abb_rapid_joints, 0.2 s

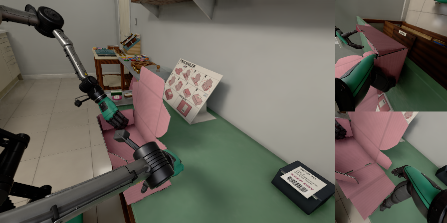R joints 48 58 -64 82 95 -38 -19, 522 -261 56, -10 22 -97, 87 49 2, 96, tips 15 -12 123, 21 106 124, 4 106 126, -12 107 121, -28 105 102. L joints 88 41 -129 102 9 -20 11, 490 109 27, 70 14 -70, 7 96 26, 34, tips 12 -28 122, 21 -76 125, 2 -78 125, -13 -73 121, -27 -77 109. Torso joints 318. Base. Camera 375 -544 457, 43 76 -49, 89 -44 9
T_ROB_R: MoveAbsJ [47.6,58.4,-64.0,82.3,95.2,-38.5,-18.7], vmax, fine, tool0;
T_ROB_R: g_MoveTo 96.0;
T_ROB_R: Set_thumb [15.0,-12.5,122.9];
T_ROB_R: Set_index [21.0,106.2,124.0];
T_ROB_R: Set_middle [4.5,106.2,125.8];
T_ROB_R: Set_ring [-12.3,107.1,121.3];
T_ROB_R: Set_little [-28.3,104.8,101.9];
T_ROB_L: MoveAbsJ [87.8,41.4,-129.3,102.4,8.8,-19.8,10.7], vmax, fine, tool0;
T_ROB_L: g_MoveTo 34.0;
T_ROB_L: Set_thumb [11.8,-28.0,122.2];
T_ROB_L: Set_index [20.9,-75.6,124.8];
T_ROB_L: Set_middle [2.1,-78.5,125.3];
T_ROB_L: Set_ring [-12.7,-73.0,120.8];
T_ROB_L: Set_little [-27.4,-77.4,108.9];
Set_torso [317.9];
Set_base [0.0,0.0,0.0];

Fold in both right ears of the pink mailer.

T_ROB_R: MoveAbsJ [53.0,46.3,-63.8,66.2,96.5,-47.0,-26.7], vmax, fine, tool0;
T_ROB_R: Set_thumb [15.6,-11.8,123.1];
T_ROB_R: Set_index [20.9,106.1,124.1];
T_ROB_R: Set_middle [4.4,106.1,125.8];
T_ROB_R: Set_ring [-12.1,107.6,121.3];
T_ROB_R: Set_little [-28.3,104.7,101.9];
T_ROB_L: MoveAbsJ [87.2,41.2,-129.2,101.7,8.5,-19.5,10.7], vmax, fine, tool0;
T_ROB_L: g_MoveTo 19.0;
T_ROB_L: Set_thumb [15.5,-47.7,116.1];
T_ROB_L: Set_index [20.5,-63.7,123.6];
T_ROB_L: Set_middle [3.4,-69.1,123.0];
T_ROB_L: Set_ring [-12.6,-72.8,120.8];
T_ROB_L: Set_little [-27.3,-77.3,108.9];
Set_base [0.0,0.2,0.0];
